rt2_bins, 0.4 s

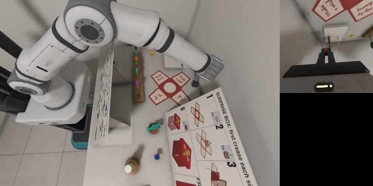R 720 155 134, 3 77 -64, -100 4 -1, 9. Camera 504 -273 636, -6 44 -90, 100 -1 -7

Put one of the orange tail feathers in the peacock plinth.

0 121 130 127 128 128 128 238
